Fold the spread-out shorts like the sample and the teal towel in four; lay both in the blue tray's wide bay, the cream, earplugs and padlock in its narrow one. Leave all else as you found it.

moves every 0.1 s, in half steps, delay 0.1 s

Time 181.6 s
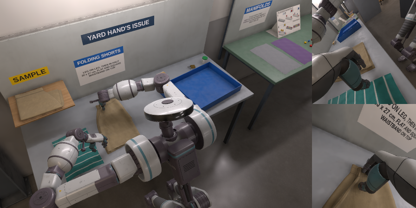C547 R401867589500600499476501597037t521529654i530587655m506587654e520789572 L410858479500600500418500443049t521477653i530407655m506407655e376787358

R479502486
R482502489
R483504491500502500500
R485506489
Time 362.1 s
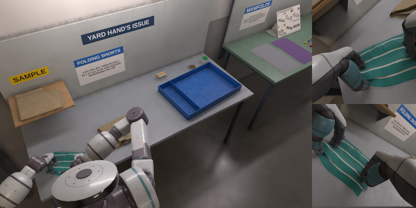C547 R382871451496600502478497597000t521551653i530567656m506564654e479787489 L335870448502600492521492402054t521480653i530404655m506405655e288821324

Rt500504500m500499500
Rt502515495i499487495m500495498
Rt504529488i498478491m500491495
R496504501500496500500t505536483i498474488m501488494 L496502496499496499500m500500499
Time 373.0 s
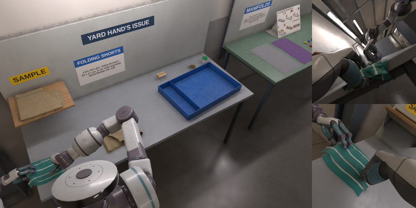C547 R346871451496600500430498571000t520555653i530564655m505557653e463783487 L301875439570558542450581470031t522468653i530417655m506415654e304849320

L496496498t500496500i500505500m500505500e494492500
L497498500t500496500i500506500m500505500e494492500
L497496500t500496500i500505500m500505500
L497498497t499496500i500505500m500505500
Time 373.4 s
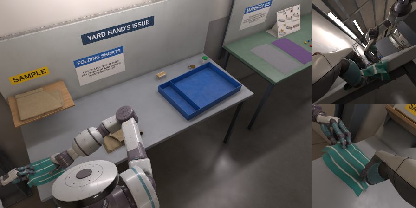C547 R346871451496600500430498571000t520555653i530564655m505557653e463783487 L300874439570558542450581470021t522464653i530424655m506421655e303848320

L497496497t499496500i500504500m500505500
L497498497t500495500i500505500m500505500
L497496500t500495500i500506500m500505500
L496496498t500495500i500506500m500505500
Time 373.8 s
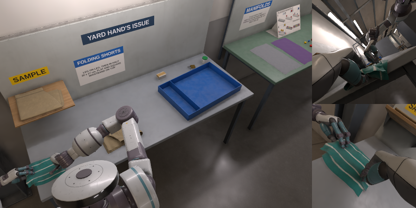C547 R346871451496600500430498571000t520555653i530564655m505557653e463783487 L300874438570558542450581470010t521459653i530429655m506427655e303848319

L497498500t500495500i500507500m500505500
Lt500495500i500507499m500505500
Lt500494500m500506500
L500500500t500493499m500506499
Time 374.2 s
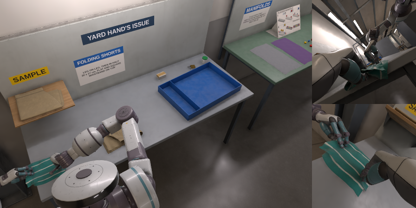C547 R346871451496600500430498571000t520555653i530564655m505557653e463783487 L299873438570558542450581470001t521456654i530435656m506433655e303848319

Lt500497499m500507499
Lt501483494i499513495m500507496
Lt503470488i499521491m501510494
Lt504461483i498527488m501513492
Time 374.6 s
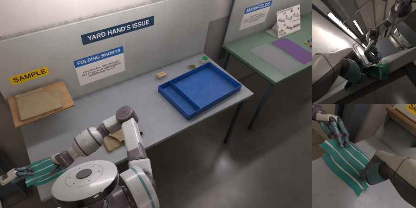C547 R346871451496600500430498571000t520555653i530564655m505557653e463783487 L300873438570558542450581470000t521455654i530435655m505435656e303848319

hold
Lm501512494
hold
hold
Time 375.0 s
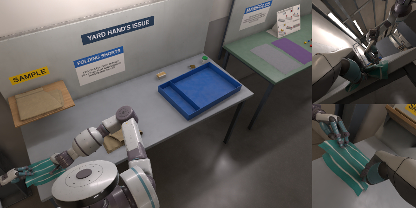C547 R346871451496600500430498571000t520555653i530564655m505557653e463783487 L300873438570558542450581470000t521454654i530437655m505438654e303848319

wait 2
L501492501498500504500
L503482500494500508500
L504472502494500511500
L507468502492500512500
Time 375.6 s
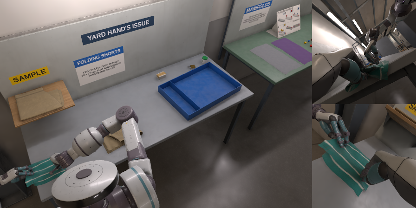C547 R346871451496600500430498571000t520555653i530564655m505557653e463783487 L300871438568561541448580469000t521454654i530437655m505438654e302846318

L508464503492500512500
L508464506491500514500
L512464508491500517500e478466488
L515462511491500519500e476462489
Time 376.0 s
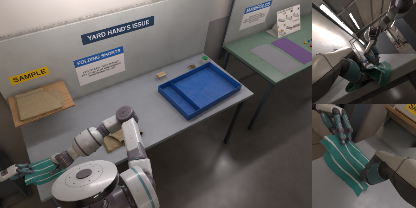C547 R346871451496600500430498571000t520555653i530564655m505557653e463783487 L301865438563569537441573464000t520454654i531437655m505438654e299842315

L521460511489500521500
L525462515486500521500
L530466518486500524500
L532470520485500528500
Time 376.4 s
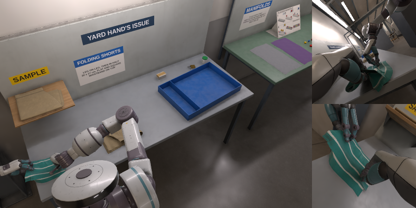C547 R346871451496600500430498571000t520555653i530564655m505557653e463783487 L305858441552580531432561459000t520454654i531437655m505438654e294835314

L535472520482500530500
L536474521480500532500
L536480521480500532500
L536486521482500530500e484460533
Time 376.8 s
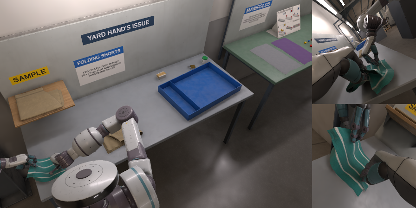C547 R346871451496600500430498571000t520555653i530564655m505557653e463783487 L311853444535592520421540453000t520454654i531437655m505438654e291827317

L532492520483500529500
L530496518485500528500
L529498517486500524500
L529498517488500522500
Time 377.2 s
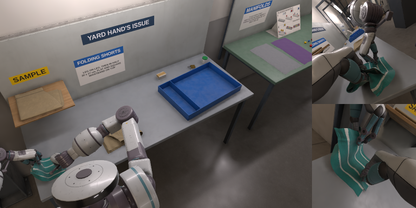C547 R346871451496600500430498571000t520555653i530564655m505557653e463783487 L316852447515599509416517449000t520454654i531437655m505438654e288820324

L525498515488500519500
L524498514489502518500
L521500514491502517500
L518500511492500515500
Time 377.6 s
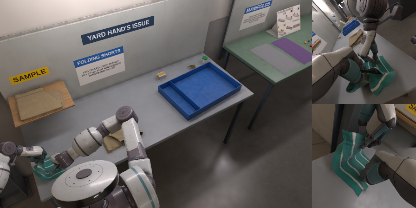C547 R346871451496600500430498571000t520555653i530564655m505557653e463783487 L321852450501600500414501449000t520453654i531437655m505438654e288818332

L511500506495500510500
L504500502
hold
hold
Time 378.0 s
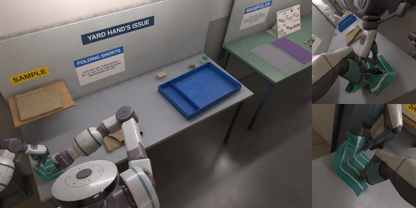C547 R346871451496600500430498571000t520555653i530564655m505557653e463783487 L323852451493600496414493449000t520453654i531437655m505438654e288817336

hold
hold
hold
R500494500t505529486i498477489m502495496
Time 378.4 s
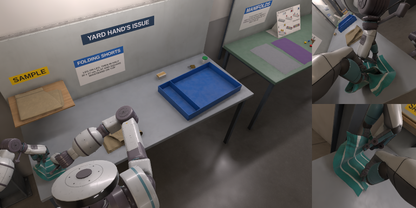C547 R346871451496600500430498571000t520555653i530564655m505557653e463783487 L323852451494600497414493449000t520453654i531437655m505438654e288817336

R500486500t503517493i499485494m501499499
R501478501t502500499i499501500m500506501
R504476504t501497501i499499499m500505502
R507474505t500494501i499503500m500508502
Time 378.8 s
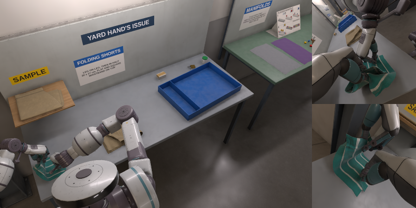C547 R346869451496600499430498571000t521555653i531565656m506559653e463781487 L323852451494600497414493449000t520453654i531437655m505438654e288817336

R511474506t500497501i499498499m500505502
R524472511t500494500i499502499m500506501
R540470520500502497500t501499500i500498499m500501500e539468507
R561468528t501496500i500503500m500504500
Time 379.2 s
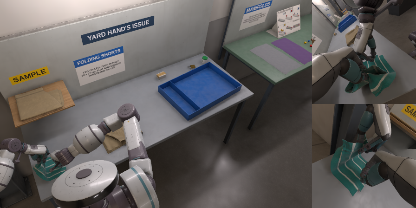C547 R349863452496600500430498571000t521550654i530567655m506566655e467778488 L322852451494600497414493449000t520453654i531437655m505438654e288817336

R578468532502502496500t501499500i500501500m500501500 L503500500499500501500
R591470536502504496500t500496500i500504500m500504500 L507500505495500507500
R595470538t500499500i500501500m500501500 L514502509494500511500
R592474538499502496500t500496500i500504500m500504500e603472500 L521504514491500514500
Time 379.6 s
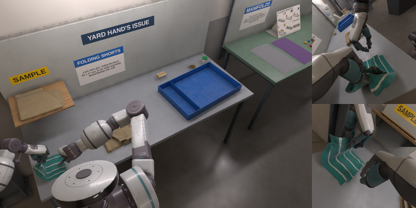C547 R363857458498600501431498573001t521548653i530569655m506569655e482772490 L323852451492600495414491449000t520453654i531437655m505438654e288817337

R585476536t500499500i500501500m500501500e599472496 L524506514488498516500
R578476534500498497500t500496500i500504500m500504500 L525508515486500521500
R574476533t500499500i500501500m500501500 L524510514486500524500
R574480530499498499500t500496500i500504500m500504500 L528514515486500524500
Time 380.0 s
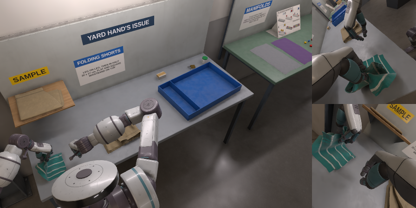C547 R381852466499600501431499573007t521545653i530572655m506572655e502767489 L326853454481598488416478450000t520453654i531437655m505438654e289815344

R571482530499498499500t500499500i500501500m500501500 L528514515488500522500
R565484527499496499500t500496500i500504500m500504500e583490478 L525516515489500521500
R561486528t500499500i500501500m500501500e580488478 L524520514488500519500
R556486525500498500500t500496500i500504500m500504500e573492476 L521522514489500518500e515492546
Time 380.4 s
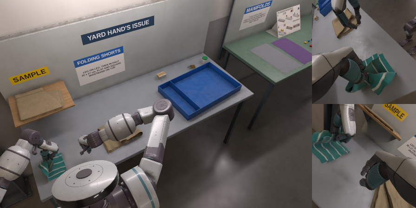C547 R395848471500600500430500571012t521542653i530575655m506575655e521766486 L331855456467592480421461453000t520453654i531437655m505438654e292813355

R553492522500498500500t500499500i500501500m500501500e568502476 L519526509489500518500
R544486522t500496500i500504500m500504500 L514510512492500515500
R540496517t500494500i500506500m500506500 L515520505492500512500
R524496511t500490500i500509500m500509500
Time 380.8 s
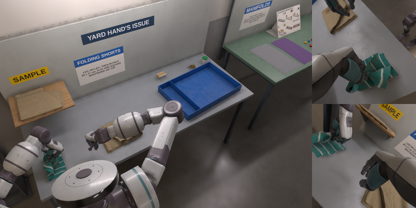C547 R405846476499600500429499570018t521539653i530578655m506578655e535765481 L334859458456586473426449456000t520453654i531437655m505438654e295812363

Rt501489500i500511500m500511500
Rt501489500i500510500m500510500
Rm500507500
Rt500496500
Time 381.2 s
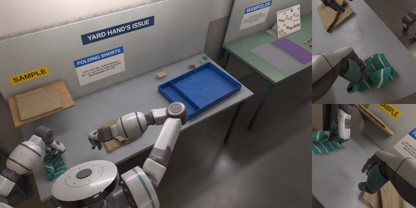C547 R408845477499600500429499570042t521527653i530590655m506590655e539765479 L335860459454584472428446456000t520453654i531437655m505438654e296812365

hold
hold
R500500500500498500500
L501504501497500503500
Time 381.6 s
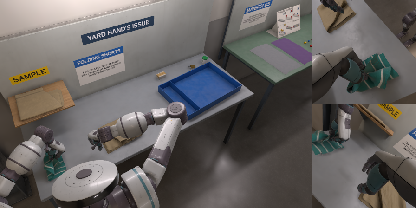C547 R408845477499600500429499570049t521523653i530593655m506593655e538765479 L335860459454584472428446456000t520453654i531437655m505438654e296812365

L504508502497500506500
L508514503494500508500
L510516505494500511500
L513518505494502511500
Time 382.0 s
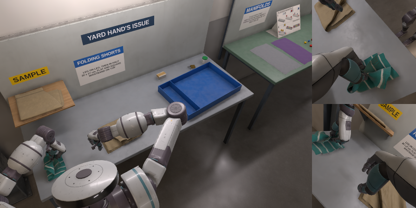C547 R408845477499600500428499570049t521523653i530593655m506593655e539765479 L335862459451582470430443458000t520453654i531437655m505438654e297812367

L513520505492502512500
L511522503492500512500
L513520505492500512500
L510518505494500511500
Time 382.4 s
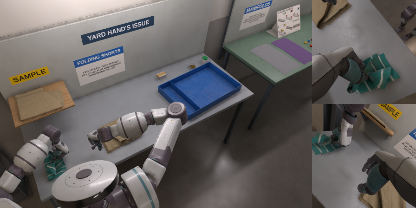C547 R408845477500600500428499570049t521523653i530593655m506593655e539765479 L338865460445576466434435461000t520453654i531437655m505438654e300813372

L508514503495500510500
L507510502495500507500
hold
hold
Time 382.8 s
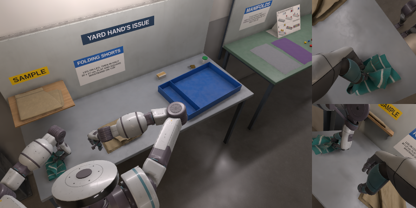C547 R408845477499600500428499570049t521523653i530593655m506593655e539765479 L339868460440571463439430464000t520453654i531437655m505438654e303813376

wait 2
L500500500
L499500499t505466486i498522490m501508496
L496498498t503480493i499510495m501501498
L496496498t502493498i499500499m501497500
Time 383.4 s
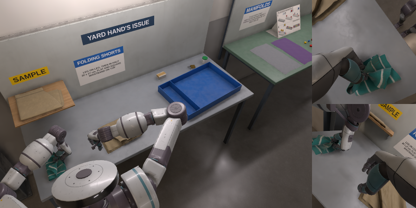C547 R408845477499600500428499570049t521523653i530593655m506593655e539765479 L339868460440571463439429464000t520453654i530437655m505438654e303813376

L496494498t502502500i500492500m500492501
L496494498t502500500i499497499m500496501
L494494497t502504500i500494499m500494501
L494496497t500502500i500498499m500498500
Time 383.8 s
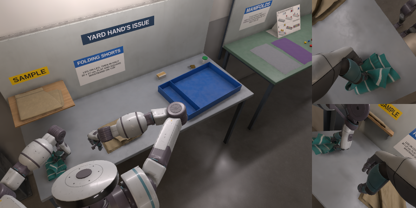C547 R408845477499600500428499570049t521523653i530593655m506593655e539765479 L338867460440571463439429464002t521453653i530431655m506431655e302813376

L494496497t500505500i500495500m500496500
L496496498t500502500i500498500m500499499
L496494498t500505500i500495501m500495500
L500496500t500502500i500498500m500498500
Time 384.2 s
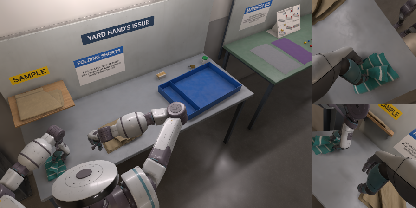C547 R408845477499600500428499570049t521523653i530593655m506593655e539765479 L337866459440571463439429464009t521457653i530427654m506427655e302812375

L510498505t500505500i500495500m500495500
L519500509t500502500i500498500m500498500
L524498514t500505500i500495500m500495500
L525498515t500502500i500499500m500498500
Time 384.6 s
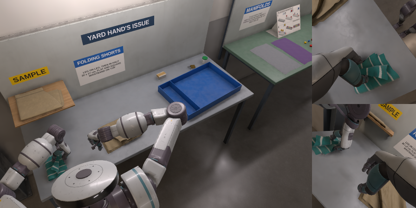C547 R408845477499600500428499570049t521523653i530593655m506593655e539765479 L339866460440571463439429464018t521461653i530422654m506423654e303812376

L526498517t500505500i500496500m500495500
L526498514t500502500i500498500m500498500
L524496514501500499500t500505500i500495500m500495500
L522492512504500496500t500505500i500495500m500496500e504494507
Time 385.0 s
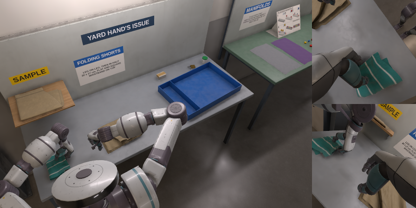C547 R408845477499600500428499570049t521523653i530593655m506593655e539765479 L344865463440571463439429464026t521465653i530419655m506418655e305813380

L518484511509500489500i500496500
L512474508511500485500
L510470505511500482500
L510468505509500483500
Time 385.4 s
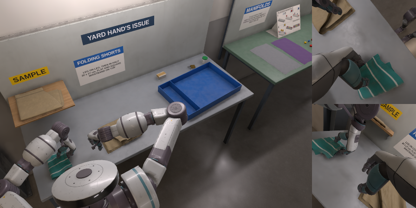C547 R408845477499600500428499570049t521523653i530593655m506593655e539765479 L348863466444576467435435461034t521469653i530414655m506415655e305812380

L508470503508500488500
L506478503506500492500
L501488501
hold
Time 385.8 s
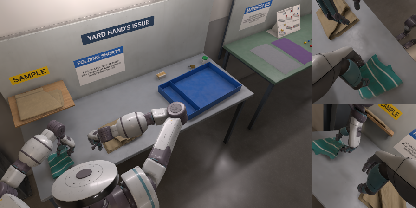C547 R408845477499600500428499570049t521523653i530593655m506593655e539765479 L350857466451582471430443457035t521470653i530414655m506415655e304812378

hold
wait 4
L501502501t500497500i500502500m500503500
L501504501t501495500m500501500
L504504502t501485497i500508498m500504499
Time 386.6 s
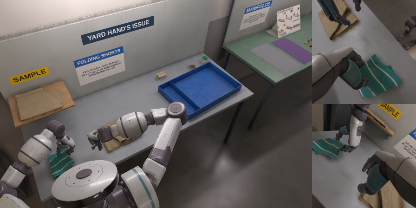C547 R408845477499600500428499570049t521523653i530593655m506593655e539765479 L350857467451583472429444457034t521469653i530414654m506415655e304812378

L504504502t500497500i500502500m500502500
L504504502t500497500i500503500m500505500
L501504501i500503501
L503504503t500498500i500503500m500505500
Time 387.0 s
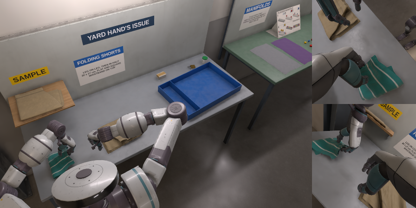C547 R408845477499600500428499570049t521523653i530593655m506593655e539765479 L351858467451583472429444457022t521462653i530419654m506419654e304813378

L503504503t500497500i500505500m500505500
L504504502i500504500m500505500
L503504500t500497500i500504500m500505500
L504504502t500497500i500504500m500505500
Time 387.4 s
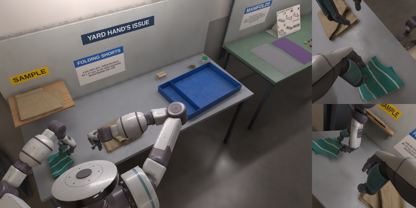C547 R408845477499600500428499570049t521523653i530593655m506593655e539765479 L351858467451583472429444457014t522459653i530424654m506425655e304813379

L503504503t500497500i500504500m500505500
Lt500497500i500504500m500505500
Lt500497500i500505500m500505500
Lt499497500i500505500m500505500
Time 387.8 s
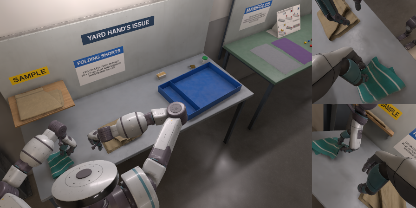C547 R408845477499600500428499570049t521523653i530593655m506593655e539765479 L352859468451583472429444457006t522456653i530429655m506431655e305813379

Lt499497500i500505500m500505500
Lt500496500i500505500m500506500
Lt500496500i500505500
Lt500495500i500506499
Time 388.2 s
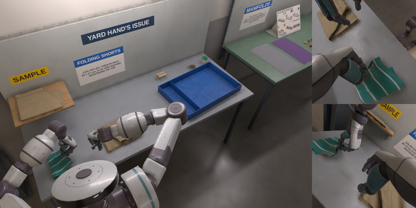C547 R408845477499600500428499570049t521523653i530593655m506593655e539765479 L352859468451583472429444457000t521454653i530433655m506437655e305813379

Lt500496499m500503499
Lt502482494i499513495m501507496
Lt503470488i498521491m501511494
Lt504463484i498525489m501512493
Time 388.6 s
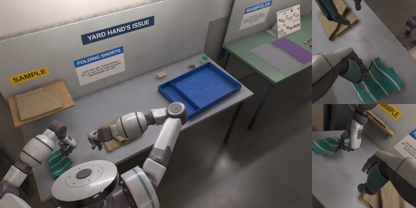C547 R408845477499600500428499570049t521523653i530593655m506593655e539765479 L352859468451583472429444457000t521454654i530435655m506438655e305813379

hold
Li493521490
Li496523489
hold
